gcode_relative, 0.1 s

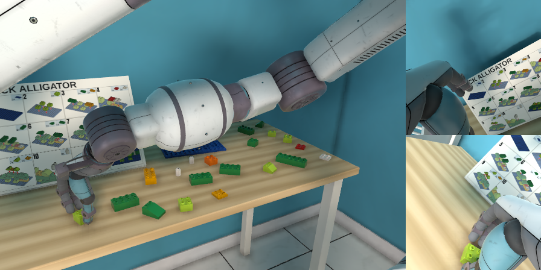R 508 377 769, 4 1 -100, 95 30 4, 41, tips 21 28 154, 30 88 155, 6 90 155. L 637 451 1133, 0 0 -100, -100 0 0, 119, tips 21 14 152, 30 -130 154, 6 -130 154. Base. Camera -151 461 1199, 78 -50 -37, -53 -85 1

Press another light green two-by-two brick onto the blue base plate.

T1 G91 G1 X0.0 Y0.0 Z0.0 A0.0 B0.0 C0.0 S22.4
T1 M100 (thumb) 0.1 3.5 0.0
T1 M100 (index) 0.0 -3.8 0.0
T1 M100 (middle) 0.0 -3.5 0.3
